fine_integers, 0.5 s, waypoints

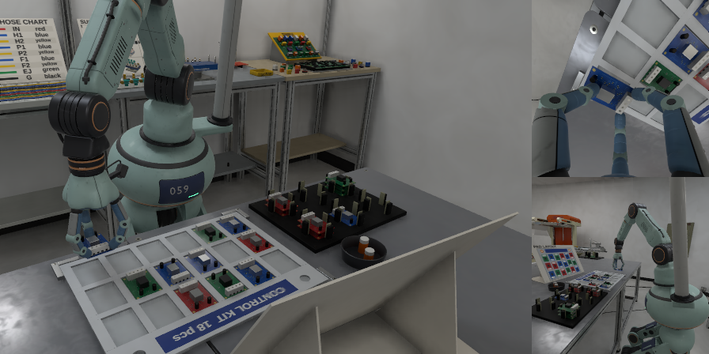R 378 -332 68, 0 1 -100, 100 10 0, 49, tips 0 -42 147, 23 14 147, -25 14 147. Base. Camera 1119 -484 528, -74 54 -40, 57 82 5
37840,-33216,6848,-21095,-23258,-107,4942,0,-4201,14697,2341,1360,14672,-2535,1418,14691,0,0,0

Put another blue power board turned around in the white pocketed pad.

38107,-34801,2649,-21535,-22955,-12,3471,0,-3966,14667,2051,1218,14570,-2167,1232,14636,-1,14,-1
